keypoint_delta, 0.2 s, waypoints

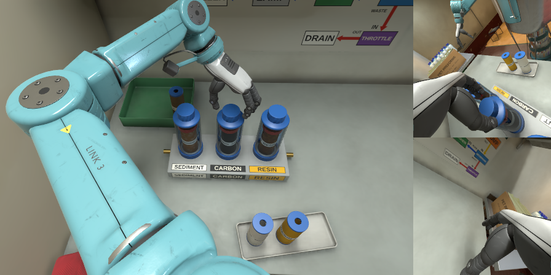R 513 413 138, 0 100 0, 53 0 85, 96, tips 15 -12 123, 21 106 124, 4 106 125. L 48 441 395, 0 100 0, -94 0 34, 58, tips 16 -10 124, 21 -84 125, 4 -84 125. Base. Camera 671, -2 82 58, 100 2 0

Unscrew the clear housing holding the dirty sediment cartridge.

R500500500 L491470501504500498495500501t500500500i500499500m500500500 B500500500
